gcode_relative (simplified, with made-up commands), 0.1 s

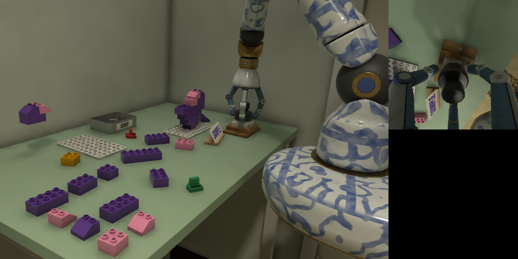R 371 -284 57, 0 0 -100, -94 34 0, 63, tips 0 -40 146, 34 20 146, -33 19 146. Base. Camera 113 745 323, 37 -88 -30, -92 -40 5

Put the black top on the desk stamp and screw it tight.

G91 G1 X-0.4 Y-0.3 Z-0.5 A-0.1 B0.0 C11.6 S67.1
M100 (index) -1.4 -0.3 0.1
